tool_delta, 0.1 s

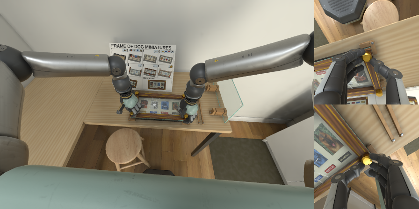R 159 590 330, 1 100 -3, 80 -3 -60, 11, tips 0 -14 143, 23 16 147, 0 14 146, -23 11 145. L -143 590 369, 4 100 -2, -91 4 42, 16, tips 0 17 144, 23 -12 146, 0 -17 147, -23 -13 145. Base. Head 4 54. Camera 647, 0 82 58, 100 0 0

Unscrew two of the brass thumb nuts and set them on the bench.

R503504501501502447489t500507498i500491497m500495499r500499500 L501502500500498446485t500490496i500503498m500508497r500500500 B500500500 E499500
